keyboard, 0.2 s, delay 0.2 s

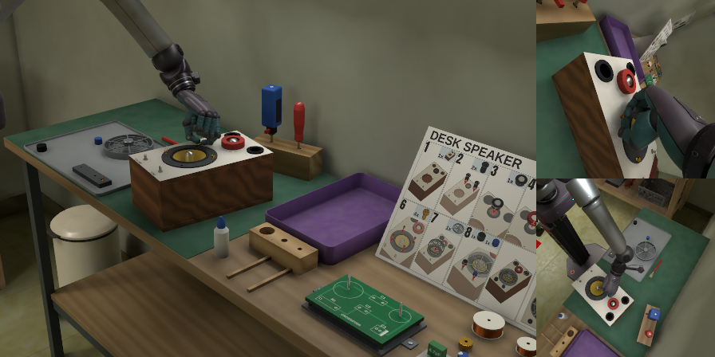R -160 690 1634, -12 92 -36, 91 -4 -41, 0, tips 17 36 106, 19 53 108, 6 44 69, -10 41 61, -21 40 55. Base. Camera 821, 0 43 90, 100 -1 0

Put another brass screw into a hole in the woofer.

> d1 w1
